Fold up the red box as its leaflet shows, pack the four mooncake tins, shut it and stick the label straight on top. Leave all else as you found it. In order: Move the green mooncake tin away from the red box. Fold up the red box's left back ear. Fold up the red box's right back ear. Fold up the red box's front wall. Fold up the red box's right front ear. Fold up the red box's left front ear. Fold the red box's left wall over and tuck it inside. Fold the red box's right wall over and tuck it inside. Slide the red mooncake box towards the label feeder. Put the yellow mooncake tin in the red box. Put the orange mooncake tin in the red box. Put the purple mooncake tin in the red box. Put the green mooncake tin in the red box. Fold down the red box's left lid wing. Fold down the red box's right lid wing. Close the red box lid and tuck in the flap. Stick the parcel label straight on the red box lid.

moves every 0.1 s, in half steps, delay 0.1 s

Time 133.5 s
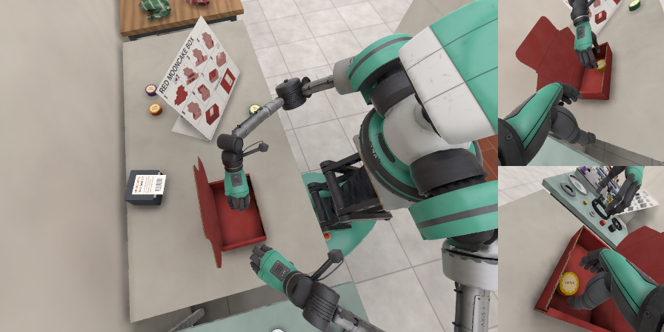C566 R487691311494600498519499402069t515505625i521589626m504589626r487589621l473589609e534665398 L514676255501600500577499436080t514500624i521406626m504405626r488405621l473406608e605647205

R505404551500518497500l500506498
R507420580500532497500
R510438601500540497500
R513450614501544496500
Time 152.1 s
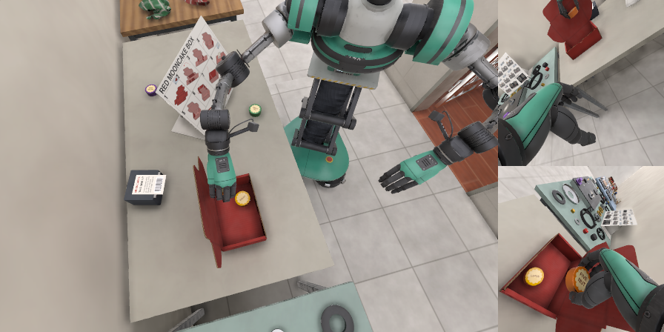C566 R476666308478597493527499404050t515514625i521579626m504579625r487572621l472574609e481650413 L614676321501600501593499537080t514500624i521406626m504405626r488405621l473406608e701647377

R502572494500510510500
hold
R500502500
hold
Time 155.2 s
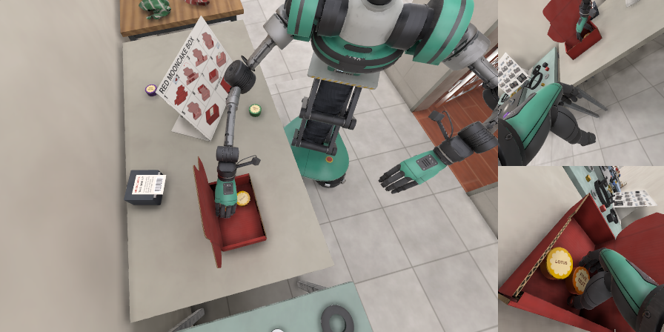C566 R472707307471596495519500402069t515505625i521589626m504588626r487588621l473591609e486662416 L614676321501600501593499537080t514500624i521406626m504405626r488405621l473406608e701647377

R507412503
R512398504
R513392506500500497500t500494500i500506500m500506500r500506500l500505498
R516390508500498497500
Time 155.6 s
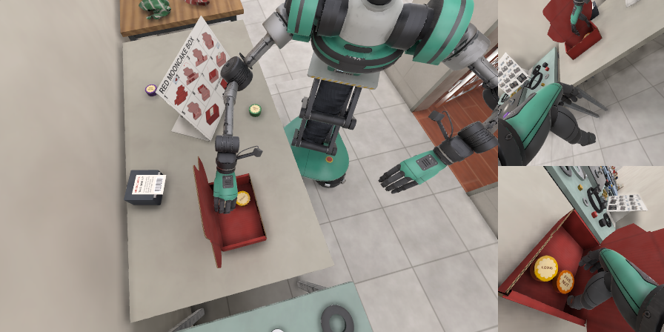C566 R474689308471596494519500402068t515505625i521589626m504588626r487589621l473591609e484658417 L614676321501600501593499537080t514500624i521406626m504405626r488405621l473406608e701647377

R519388515502496494500r500505500
R520386526503492490500e480458496
R522384533503490487500
R519382534503488487500
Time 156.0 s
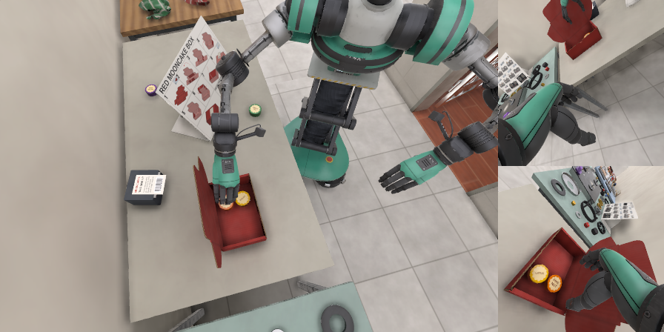C566 R478666312476597494523500403080t515499625i521594626m504594626r487594622l473595607e480651415 L614676320501600501593499537080t514500624i521406626m504405626r488405621l473406608e701647377

R513382529504488485500
R502380523504486483500
R487380516504484483500
R474380510504484483500
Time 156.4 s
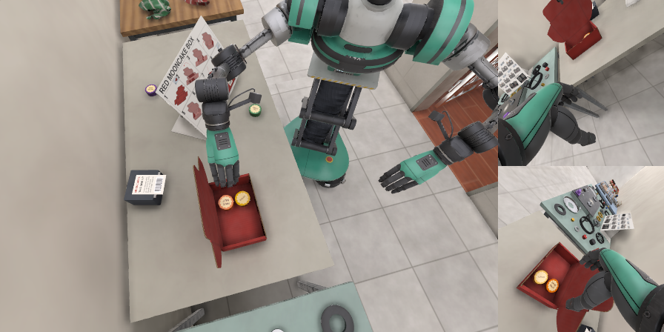C566 R480642317487599494532499405080t515499625i521594626m504594626r487594622l473595607e478642413 L614676321501600501593499537080t514500624i521406626m504405626r488405621l473406608e701647377

R463384504505484481500
R457384499505484481500
R466410498503488484500
R483454499501494493500
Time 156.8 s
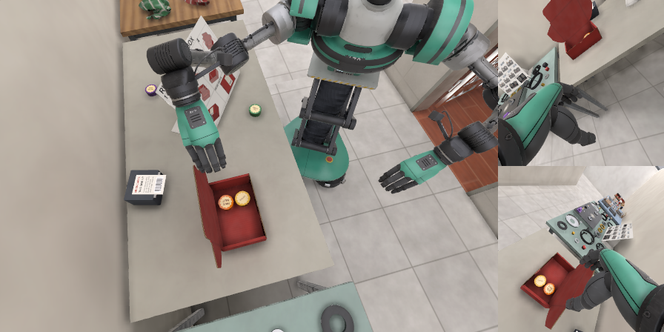C566 R473618318500600497542497409080t515499625i521594626m504594626r487595622l473595607e481626403 L614676321501600501593499537080t514500624i521406626m504405626r488405621l473406608e701647377

R494492501
hold
hold
hold
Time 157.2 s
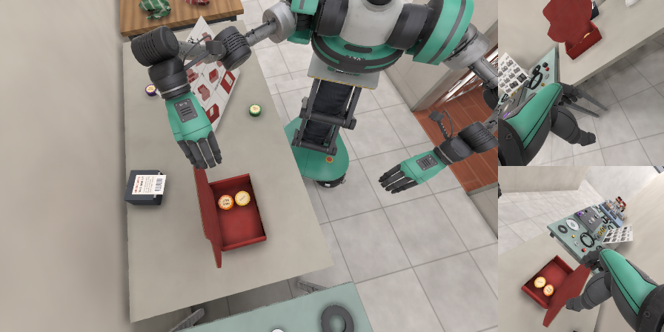C566 R472615318502600497543496410080t515499625i521594626m504594626r487595622l473595607e483619401 L614676321501600501593499537080t514500624i521406626m504405626r488405621l473406608e701647377

hold
B498498499
B495494496
B489488493
B483482489
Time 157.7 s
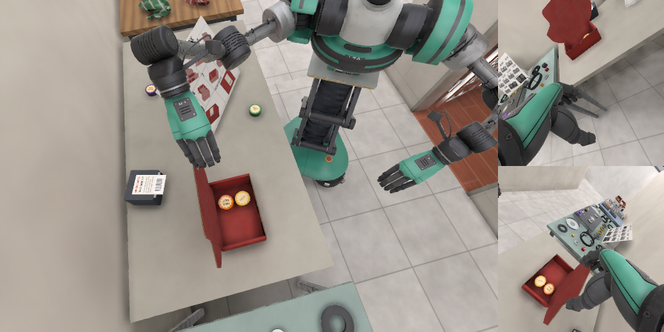C566 R471615320502600497543497410080t515499625i521594626m504594626r487595622l473595607e482619402 L612676321500600501593499537080t514500624i521406626m504405626r488405621l473406608e700647378

B476476485
B471471481
B467467478
R499500504 B464463476
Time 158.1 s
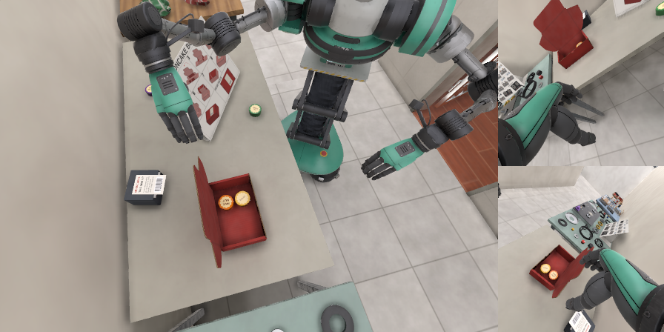C566 R459615339502600497539496408080t515499625i521594626m504594626r487595622l473595607e475619418 L600676334501600501595499533080t514500624i521406626m504405626r488405621l473406608e692647384

B461461474
B460459474
B459459473
B460460474
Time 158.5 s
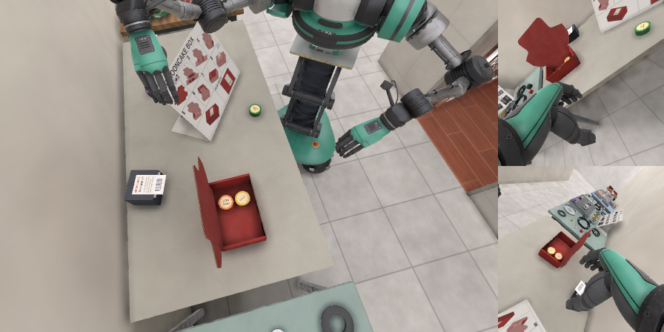C566 R441615369501600497532496405080t515499625i521594626m504594626r487595622l473595607e463619446 L582676354501600501597499526080t514500624i521406626m504405626r488405621l473406608e677647397

B461462475
B464464477
B468467478
B473471481
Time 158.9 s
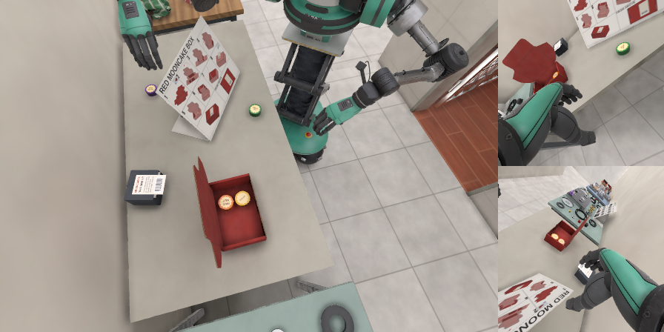C566 R426615399501600496525496403080t515499625i521594626m504594626r487595622l473595607e454619475 L566676374501600500598499519080t514500624i521406626m504405626r488405621l473406608e664647411

B478477485
B483482489
B489489493
hold
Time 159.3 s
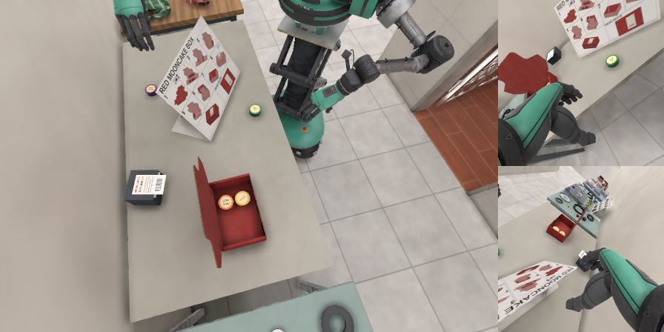C566 R418615417501600496521496402080t515499625i521594626m504594626r487595622l473595607e449619493 L557675387501600500599499515080t514500624i521406626m504405626r488405621l473406608e655647420

hold
hold
hold
hold
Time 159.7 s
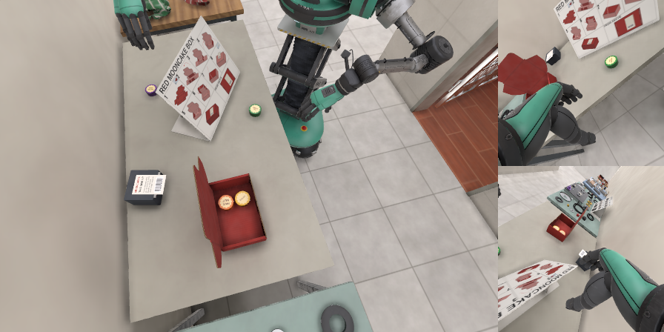C566 R418615417501600497521496402080t515499625i521594626m504594626r487595622l473595607e448619495 L557676386501600501599499515080t514500624i521406626m504405626r488405621l473406608e654647421

hold
R466528526500506503500
R434554547501512508500
R413572563501516511500
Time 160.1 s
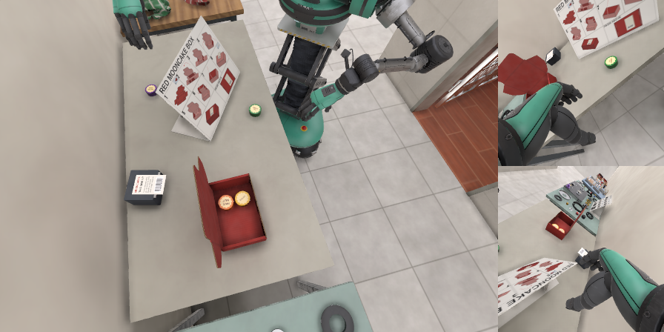C566 R414618421499600497518497402080t515499625i521595626m504594626r487595622l473595607e447620497 L557676387501600501599499515080t514500624i521406626m504405626r488405621l473406608e654647421

R413570563501516511500
R413568563502516510500
R415568563502516510500 L495504503
R417570561501518511500 L458516523
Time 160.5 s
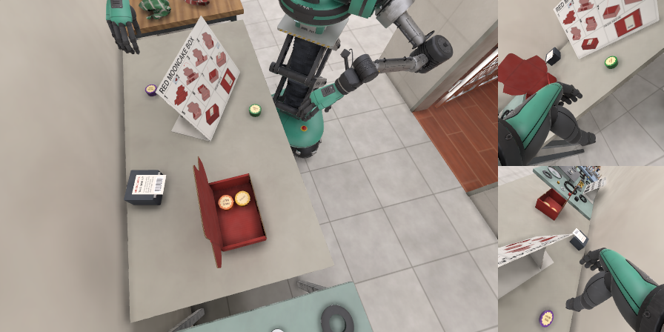C566 R396631433492600498507499400080t515499625i521595626m504594626r487595622l473595607e443628508 L556676387501600501599499515080t514500624i521406626m504405626r488405621l473406608e654647421

R418574560501518511500 L414528546497500500500
R426586553503516513500 L387534560
R438600545503518513500 L383534562496500499500
R456614532503518513500 L385536562
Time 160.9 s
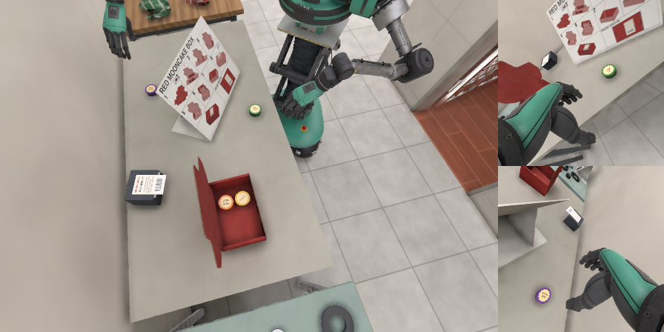C566 R380647444484599501496500400080t515499625i521595626m504594626r487595622l473595607e442634517 L540681396501600499599499515080t514500624i521406626m504405626r488405621l473406608e644655418

R476620519501518511500e507546552 L387534563497500500500
R491626508501516511500e511546550 L387534563496500502500
R500626503501514511500 L385534562
R503630500501514511500 L385536562496500502500
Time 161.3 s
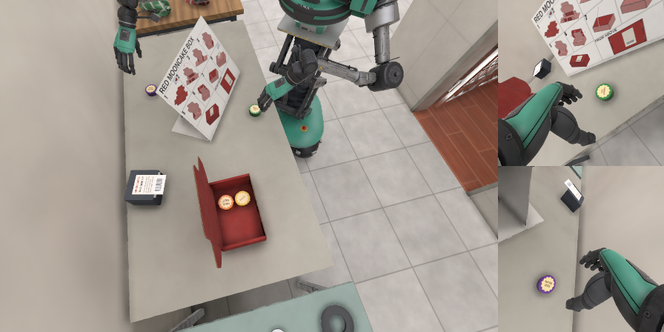C566 R375671448477597504483500401080t515499625i521595626m504594626r487595622l473595607e443643527 L517687408501600497599499515080t514500624i521406626m504405626r488405621l473406608e622665415

R503620500500514510500 L394534558
R503580500501510506500 L433524538497500500500
R503532500500504503500 L473510514
hold
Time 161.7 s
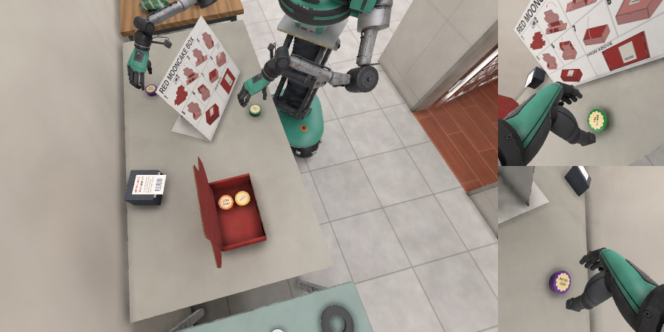C566 R375691448472596507475500403080t515499625i521595626m504594626r487595622l473595607e446651532 L499692418502600495599499515080t514500624i521406626m504405626r488405621l473406608e603670417

R503498500
hold
hold
hold
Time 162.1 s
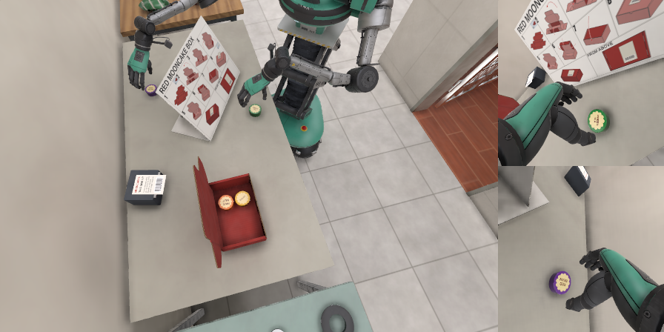C566 R375691448472596507475500403080t515499625i521595626m504594626r487595622l473595607e446652532 L499692417501600495599500515080t514500624i521406626m504405626r488405621l473406608e603670418

L501502498
hold
hold
hold
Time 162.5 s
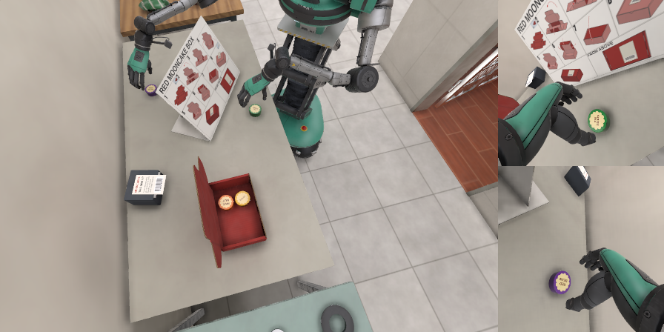C566 R375690448472596507475500403080t515499625i521595626m504594626r487595622l473595607e446652532 L499692417501600495599500515080t514500624i521406626m504405626r488405621l473406608e603670417

R496542502t500501500i500499500m500498500r500498500l500498501 L501542496t501498500i500502500m500502500r500503500l499500500
R493580502t500502500i499500500m500499500 L501580493t501497500i500501500m500500499l499500500
R496596502t500508501i500497501m500498500 L502596494500498500500t501490501i500505501m500502500r500502500l500499500
R500576500t499500500i500501500m500500499 L501578496t500498500i500501500
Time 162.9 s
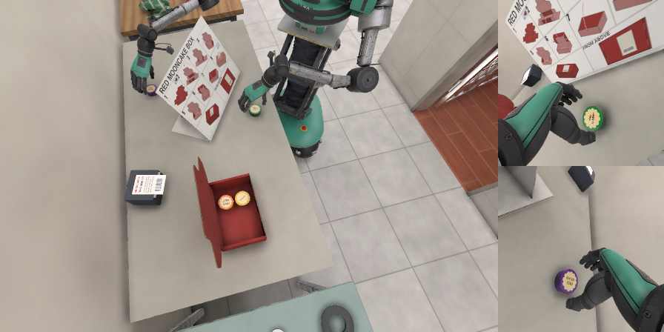C566 R374700448472596507475500403078t515501625i521594626m504593626r487593621l473594608e447654531 L499702416501600495599500515077t515498624i521407626m504406625r488408621l472408608e605672419

R502546501t500506500i500497500m500498500 L501546498t500492500i500504500m500503500
R502520501t500498499i500502499m500499500 L500518500t499504499i500499499m500501500
hold
Rt500506500i500497500m500496500r500494500l500495502 Lt500499500i500501500m500503500r500503500l500501500
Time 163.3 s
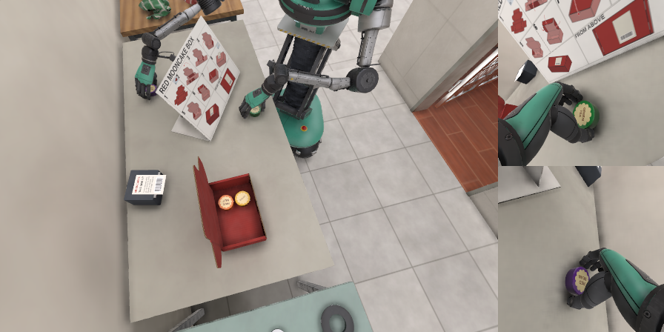C566 R374708448472596507475500403073t515504625i521593626m504591625r487593622l473593608e449657529 L499710416501600495599500516070t515494624i521410625m504408625r488408621l472406607e606675422

Rt500514500i500492501m500494500 Lt500491500i500508500m500508500r500509500l500506502
Rt501520499i500488500m500492499r500494500 Lt500487500i500513500m500512500r500512500l500511502
Rt501518498i500488500m500493499r500495500l500496500 Lt500489500i500512500m500512500r500512500l500515501
Rt501515497i500488499m500491499r500492500l500493500 Lt500501500i500503500m500504500r500506500l500507500
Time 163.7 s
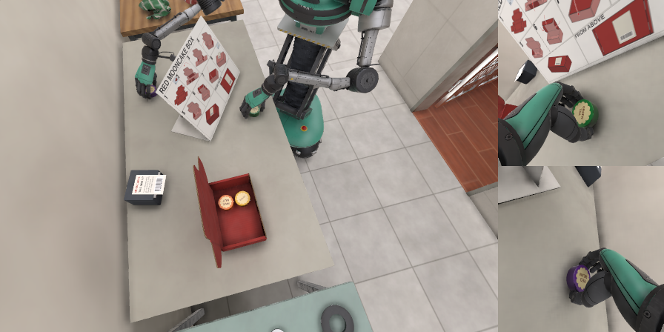C566 R374708448472596507475499403053t516518624i521586626m504585625r487586621l473588609e449657529 L499710416501600495599500516054t515487624i521418625m504418625r488418622l472415609e606675422

Rt500514497i500488499m500489499r500491500l500491500 Lt501496500i500501500m500499500l500502500
Ri500488499m500488499 Lt501487498i500505499m500499499l500499500
Rt500516497r500496500l499496500 Lt501479497i500509499m500502499
Rr500498500 Lt501482497
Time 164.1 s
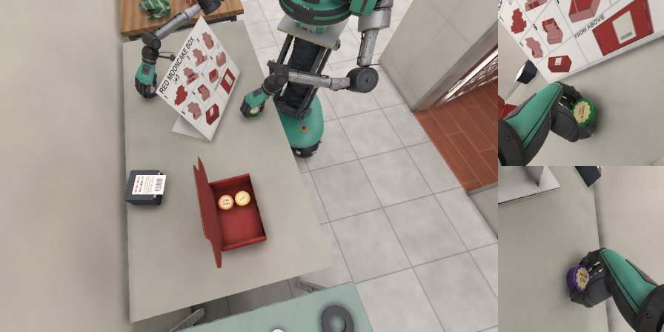C566 R374708448472596507475499403050t516517624i521583625m504582625r487577622l473579610e449657529 L499710416501600495599500516051t515484624i521418625m504419625r488422622l472420609e606675422

Lt501482497i499515498m501507499r500504500l500503500
Li499516498l500504500
Lt502482497
hold
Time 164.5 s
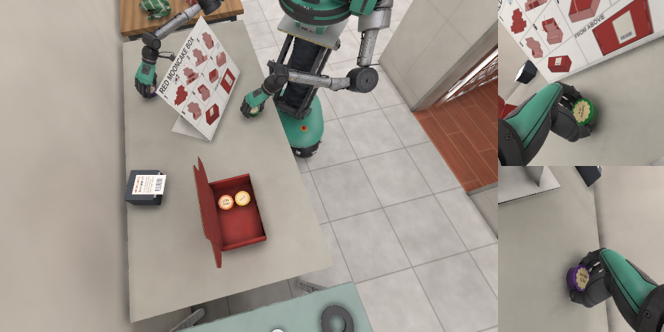C566 R374708448472596507475499403050t516518624i521583625m504582625r487576622l472578610e449657529 L499710416501600495599500516049t515483624i522418625m504421625r488425622l472423609e606675422

hold
R499456502 L500462500
R499410502503500500500 L501420498500502500500
R497374497 L508398491500508500500
R500374497501498498500t499518497 L516404480500518500500
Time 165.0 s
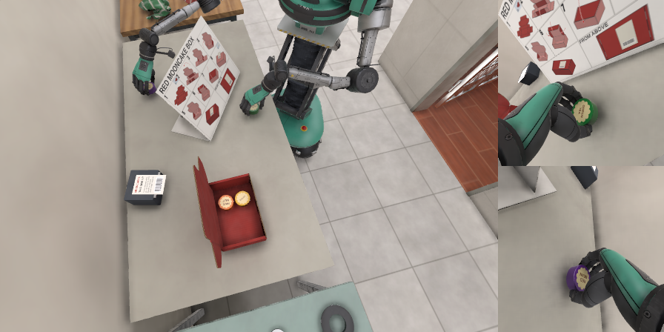C566 R374700448472596507475500403050t516517624i521583625m504582625r487576622l472578610e447654531 L499702416501600495599500515049t515484624i522418625m504421625r488425622l472424609e605673420

R500372497500496497500 L523414462500532500500
R500370497500494497500 L528422450500546500500
R498370499500494497500 L532428441500554500500
R498368499500496497500 L535428438500554500500
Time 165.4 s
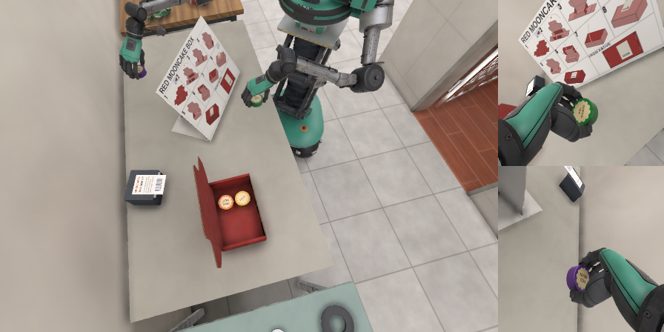C566 R374674448473596507478501403050t515517624i521583625m504582625r487576622l472578610e444646529 L503684409500600494600500495049t515484624i522418625m504421625r488425622l472424609e606665413

R501370498500496497500 L538428438500554500500
R504370498500494497500 L535432444500550500500
R518374497501494496500 L522456464500534500500
R538384498501492496500
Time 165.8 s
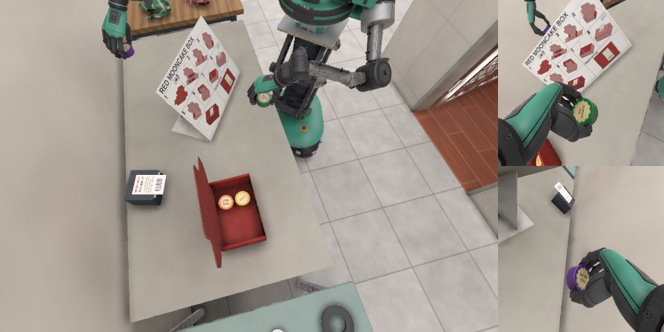C566 R374647447474596506481501402050t515517624i521583625m504582625r487576622l472578610e442636522 L510670397498600495591500459049t515484624i522418625m504421625r488425622l472424609e605655407

R573412495501488493500e497470495
R602442495500482490500e497492513
R620474495500480490500
R627492493500480490500
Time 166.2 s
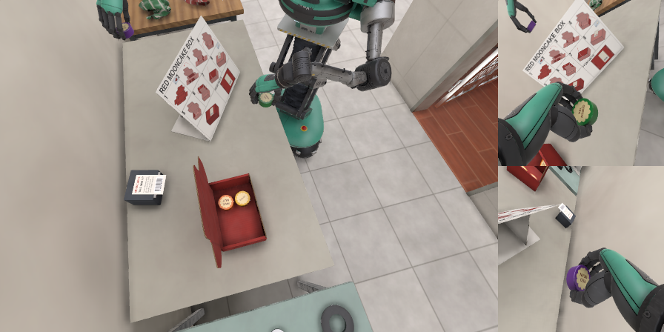C566 R387628447478597504490502401050t515517624i521583625m504582625r487576622l472578610e441630520 L511668395498600495588500453049t515484624i522419625m504421625r488425622l472424609e604654407

R631502491502480488500
R631504491500480487500
R631504491500482487500
R632502494500482487500
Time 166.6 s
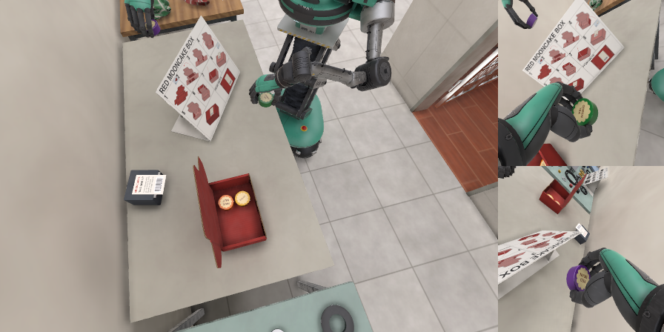C566 R413627445484599502504503400050t515517624i521583625m504582625r487576622l472578610e441635524 L511668395498600495589500453049t515484624i522419625m504421625r488425622l472424609e604654407

R633502492500482487500e504514495
R631504491500480487500e500500503
R631514491500478487500e500500503
R624530493501478486500
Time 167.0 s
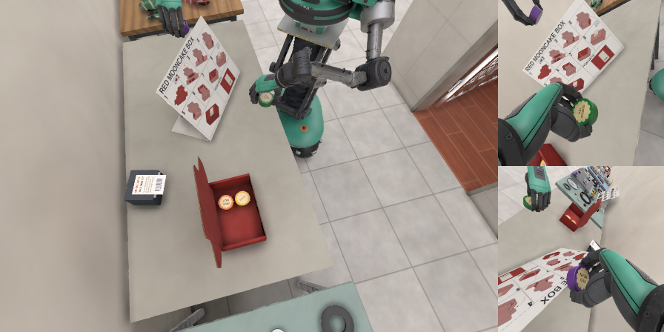C566 R440627443490600501517502401050t515517624i521583625m504582625r487576622l472578610e442638525 L511668395498600495589500453049t515484624i522419625m504421625r488425622l472424609e604654407

R599564496500482487500
R568598496500486490500 L500500500
R537622499499490492500 L500500500
R514622501501492493500
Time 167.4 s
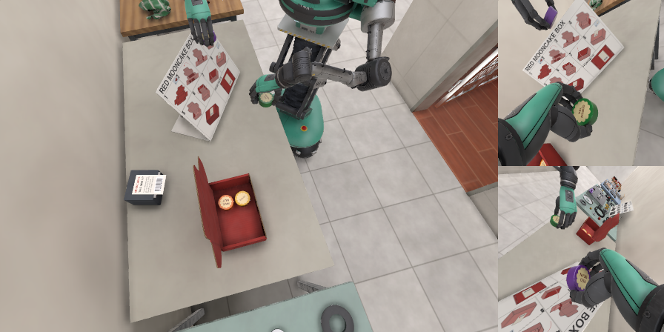C566 R460638442497600501529502404050t515517624i521583625m504582625r487576622l472578610e443643528 L511668395498600495589500453049t515484624i522419625m504421625r488425622l472424609e604654407

R503582503
R499534502
R500504500
Lt503481496m500505499
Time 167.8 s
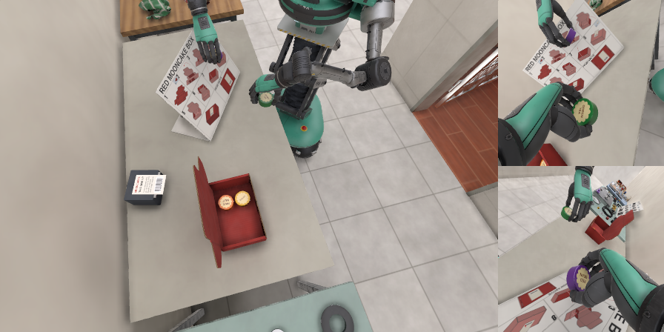C566 R462655442500600501533501406050t515517624i521583625m504582625r487576622l472578610e445649536 L511668395498600495589500454049t515484624i522419625m504421625r488425622l472424609e604653407

R502502501
B501502499
B502505497
B505511493
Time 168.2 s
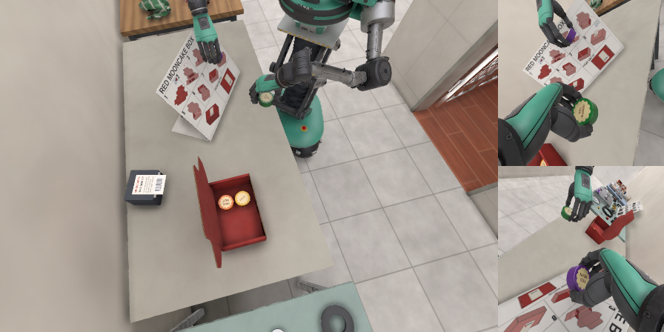C566 R462655442500600501533501406050t515517624i521583625m504582625r487576622l472578610e445649536 L511668395498600495589499453049t516483624i522418625m504421625r488425622l472424609e604653406

B507517489
B510524485
B512529482
B514534478
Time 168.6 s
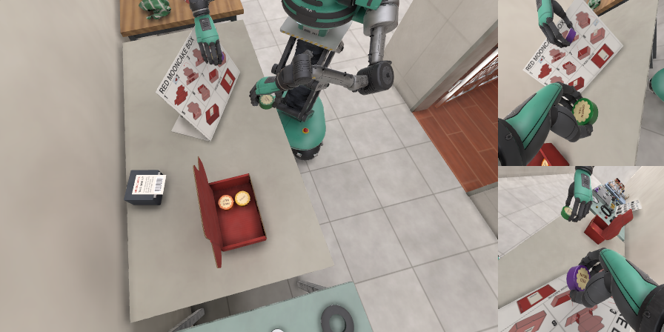C566 R464655440500600501530501405050t515517624i521583625m504582625r487576622l472578610e450649534 L512668391498600495587499451049t516483624i522418625m504421625r488425622l472424609e605653400

Lt500481497 B517539474
B519545471
B521549468
B523553465
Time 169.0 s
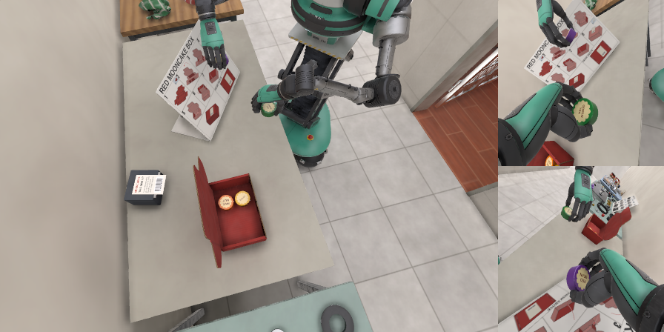C566 R469655434500600501523501403050t515517624i521583625m504582625r487576622l472578610e462649528 L513667382497600495584499445049t515484624i522418625m504421625r488425622l472424609e607653384

B525557463
B527561461
B528564458
B530567456
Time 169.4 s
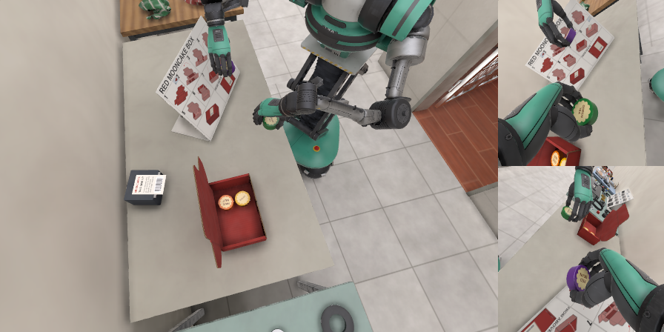C566 R476655424500600501513501401050t515517624i521583625m504582625r487576622l472578610e478649519 L515667368497600495578499437049t515484624i522419625m504421625r488425622l472424609e608653360

B531569455
B532570454
B532571453
B532572453
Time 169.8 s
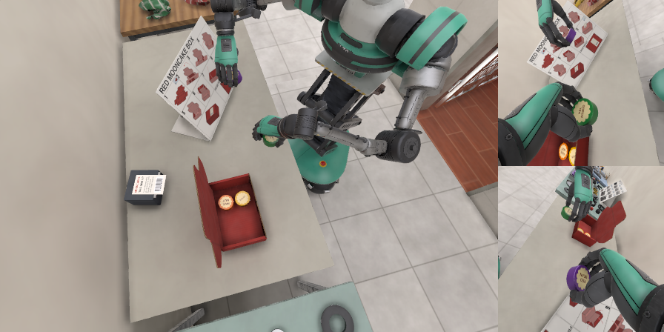C566 R482655411500600501501501400050t515517624i521583625m504582625r487576622l472578610e497649505 L514667350496600496569500428049t515484624i522419625m504421625r488425622l472424609e606653331

B532573453
Rt501518497m501490498 B532572453
B532571453
B532570454
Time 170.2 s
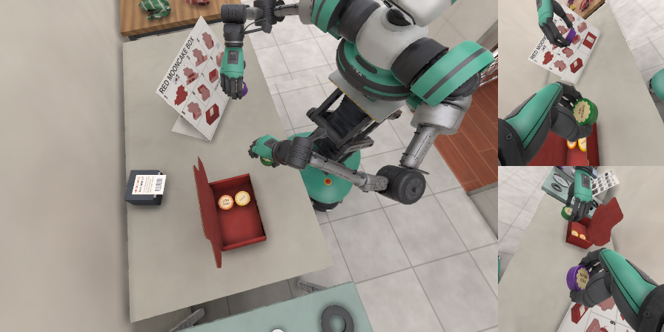C566 R488655396500600501487501401050t515517624i521583625m504582625r487576622l472578610e514649488 L511667332496600496559500419049t515484624i522419625m504421625r488425622l472424609e599653301

B531569456
B529566457
B528563459
B526560461
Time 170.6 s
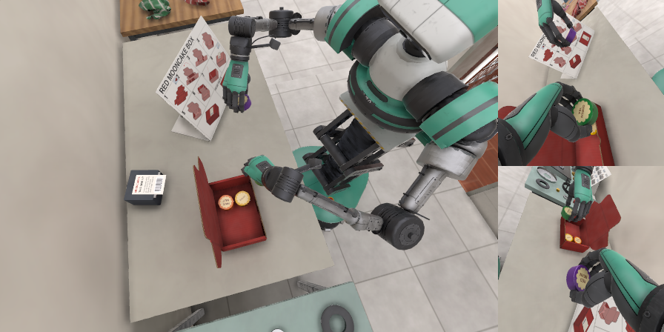C566 R490655382501600501475501403050t515517624i521583625m504582625r487576622l472578610e529649469 L505668315495600497548500412049t515484624i522419625m504421625r488425622l472424609e589653274

B525557463
B523552466
B521548469
B518543472
